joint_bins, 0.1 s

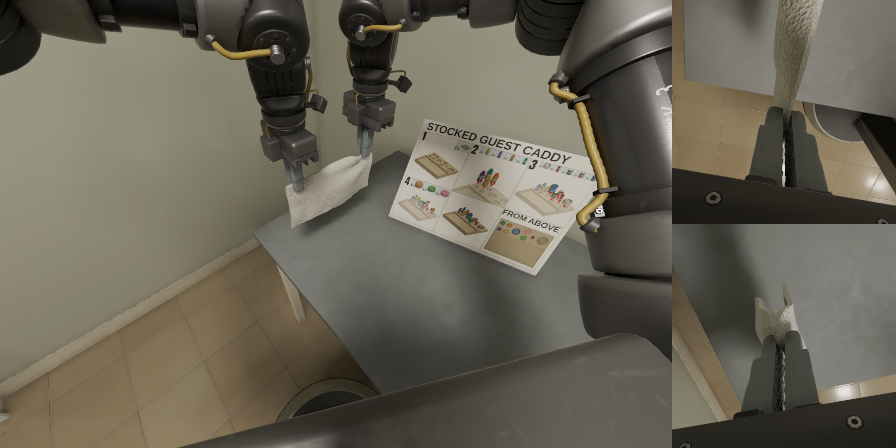R joints 126 10 -127 73 -73 42 30, 605 -181 254, -1 0 -100, -88 -47 1, 4. L joints 127 -4 -111 83 -70 39 115, 511 -9 253, 0 0 -100, -89 -46 0, 4. Torso joints 662. Base. Head -11 49. Camera 127 -16 555, 65 -13 -75, -20 -98 0

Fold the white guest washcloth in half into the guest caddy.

128 128 128 128 128 128 128 0 128 128 128 128 128 128 128 0 128 128 128 128 128 128
